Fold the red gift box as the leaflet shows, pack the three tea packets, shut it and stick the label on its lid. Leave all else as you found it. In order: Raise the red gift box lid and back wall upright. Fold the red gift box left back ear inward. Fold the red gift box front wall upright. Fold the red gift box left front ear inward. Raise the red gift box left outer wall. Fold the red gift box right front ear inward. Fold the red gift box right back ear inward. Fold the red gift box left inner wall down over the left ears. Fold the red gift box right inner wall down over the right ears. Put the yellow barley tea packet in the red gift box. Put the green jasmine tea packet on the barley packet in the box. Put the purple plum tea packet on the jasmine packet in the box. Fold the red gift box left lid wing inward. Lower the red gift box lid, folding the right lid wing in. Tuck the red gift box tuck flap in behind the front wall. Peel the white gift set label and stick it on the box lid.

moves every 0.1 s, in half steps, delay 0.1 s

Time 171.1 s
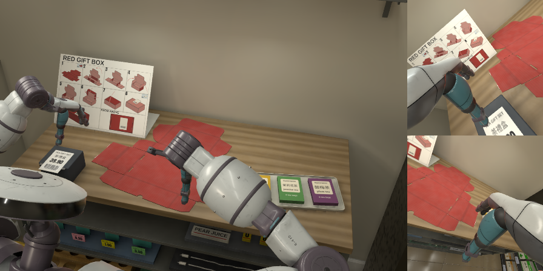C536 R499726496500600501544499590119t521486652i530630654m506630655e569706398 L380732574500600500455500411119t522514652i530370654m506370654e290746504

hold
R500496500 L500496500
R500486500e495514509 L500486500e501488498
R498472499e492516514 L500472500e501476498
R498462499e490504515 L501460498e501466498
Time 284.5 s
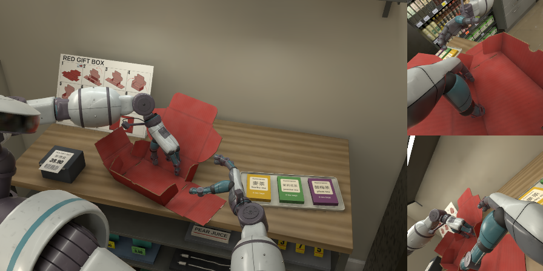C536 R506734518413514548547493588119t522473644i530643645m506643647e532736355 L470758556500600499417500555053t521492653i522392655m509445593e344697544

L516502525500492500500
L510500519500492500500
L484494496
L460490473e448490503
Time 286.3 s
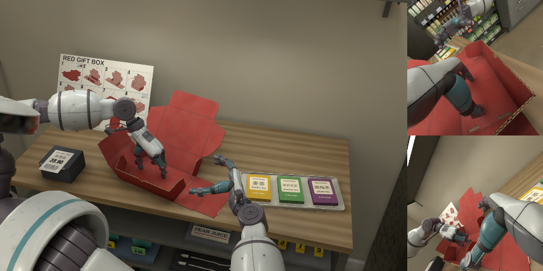C536 R506734517413514548548493588119t522473644i530643645m506643647e532736355 L457759552501600500413501549054t521493653i520391654m509445593e327697543

R502500505
hold
Li502503501
R499502506t500498499i500502499m500502499 Lt501499501i503503501
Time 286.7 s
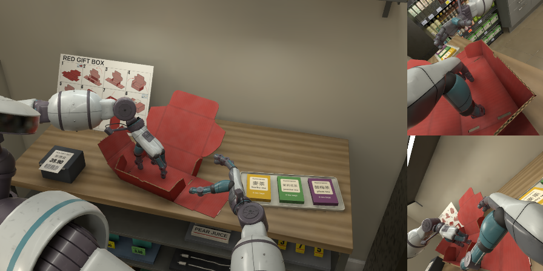C536 R506734518413514548547492588119t522473644i530643645m506643647e533736356 L457759552501600500413501548054t521493653i521391654m509445593e327698543

R485500528t497495497i500506496m500506496
R467498551t497494497i500507495m500507495e509498546 L498524499i503503501
R456500563499502502500t500495497i500505496m500505496e510498556 Lt500499500i502503500
R455504560t502497498e507500554 Lt500494500i501506500m500500498
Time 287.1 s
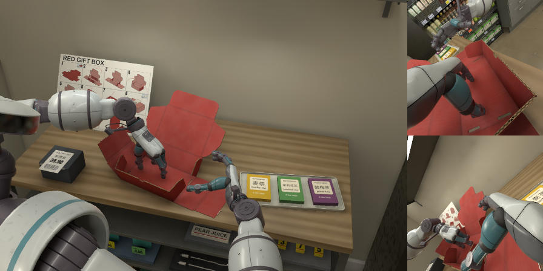C536 R503734523413513548547493588119t519468642i530648642m506648643e533737361 L457759552501600500412501548054t522493654i521391655m509445593e327697543

R450510553e503504548 Lt500488500i501513500m500501496
R452514545500504500500e500504541 Lt501483499i502517500
R457530533e491516529 Lt501487500i502514501m500500496
R467540523502502501500t500502501i500498502m500497502e480526519 Lt500492500i501509501m500500496
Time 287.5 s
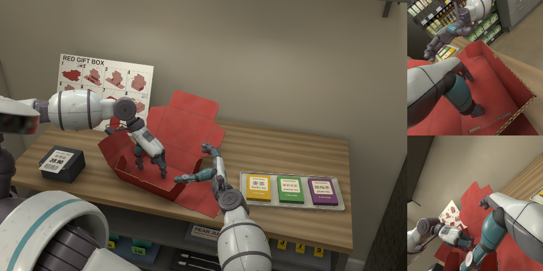C536 R492735534414513549549493587119t521466640i530650640m506651641e534738372 L457759552501600500413501548050t521489653i521393654m509446590e327697543

R485534510t500506503i500494505m500494505e483522506 Lt500499500i501504500m500500496
R502516501t500509505i500491506m500491506e491510495 Lt500502500i501502500m500500496
R506508497t500510506i500489507m500490507e495506493 Lt500503500i501501500m500500496
R506508497i500489507m500489507 Lt500504500i501500500m500499498
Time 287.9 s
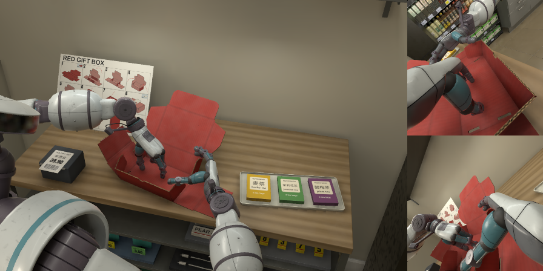C536 R488741537414512550549492587119t521469642i530646643m506646645e530742374 L457759552501600500413501549044t521485653i521395655m509446585e327697543

R504506497t500505503i500489507m500489507 Lt500504500m500500501
R504504497t499504502i500489505m500499500 Lt500505500i501499500m500500504
R504504497502500501500t499506503i500489503 Lm500500504
R504504497t500507504i500489501m499504497 Lt500506500m500500504
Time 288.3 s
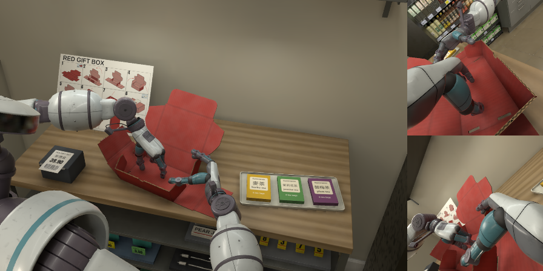C536 R489742536414512550549492587119t522479648i530631653m507634653e529743373 L457759552501600500413501549045t521485653i521395654m509446585e328697543

R504502497502500501500t500509504i500492500 Li501498500m500500503
R505502498501500498500t500510503i500492500
R503502499501500498500t500511502i500491500 Lm500500502
R503502499503500499500i500490500
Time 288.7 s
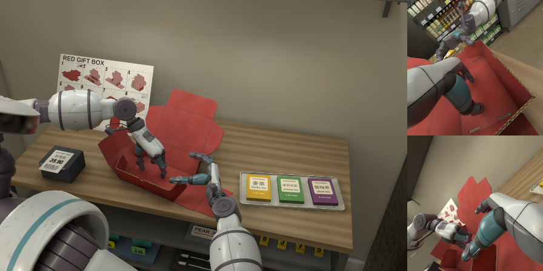C536 R490742534414511550549491587118t522489653i529618654m506638650e528745371 L457759552501600500413501549045t521486653i521394654m509446589e328697543

R500504500t499507500i500490500
R500504500503500499500t499508499i500490500 Lm500500501
R500504500t499510499i500489500
R498506499503500499500t499510500i500495500
